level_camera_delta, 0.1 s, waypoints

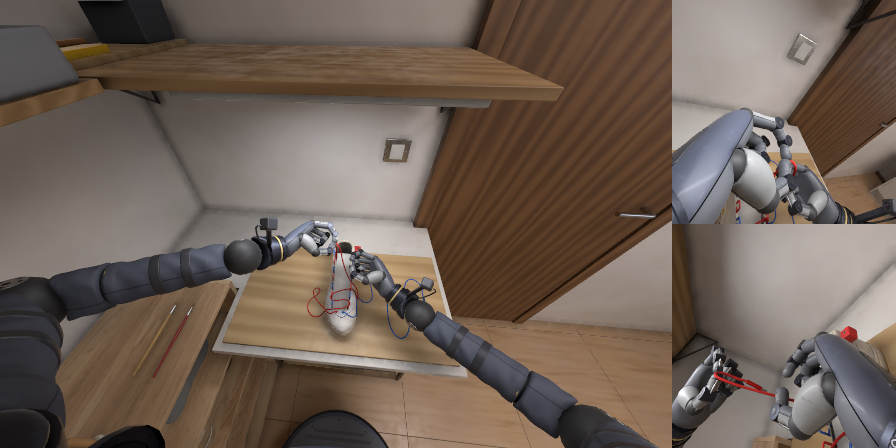R 32 506 363, -97 -21 11, 9 8 99, 5, tips 17 32 106, 18 62 108, 7 44 74, -10 40 66, -22 39 59. L 3 433 367, 91 41 -8, -9 0 -100, 0, tips 18 -37 107, 23 -49 108, 6 -45 63, -10 -43 56, -22 -42 51. Base. Camera 1560, 0 70 71, 100 0 0

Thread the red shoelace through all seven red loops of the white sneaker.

R483488508491500501499t500500500i500499500m500500500r500500500l501500500 L500500500500500499500t500495497i498504497m500501500r500500500l501500501 B500500499
